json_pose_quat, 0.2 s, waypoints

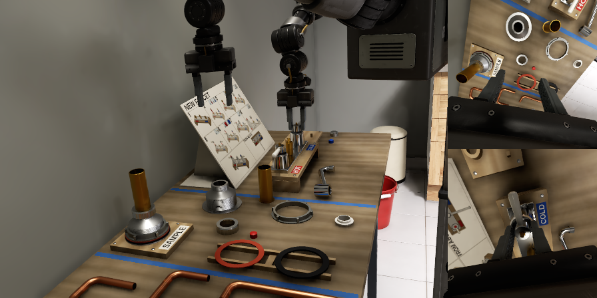R 417 -112 122, 1 -1 -100, -97 -23 0, 30. L 401 330 319, 0 0 -100, -92 -39 0, 59. Base. Camera -238 1139 553, 58 -75 -33, -81 -58 -10
{"right": {"position": [0.417, -0.112, 0.122], "rotation": [0.003, 0.783, -0.621, 0.008], "gripper": 0.030}, "left": {"position": [0.401, 0.330, 0.319], "rotation": [0.001, -0.834, 0.552, 0.002], "gripper": 0.059}, "base": [0.000, 0.000, 0.000]}

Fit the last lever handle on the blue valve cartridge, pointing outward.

{"right": {"position": [0.417, -0.114, 0.122], "rotation": [0.005, 0.783, -0.622, 0.009], "gripper": 0.038}, "left": {"rotation": [0.001, -0.837, 0.548, -0.002]}, "base": [0.000, 0.000, -0.001]}
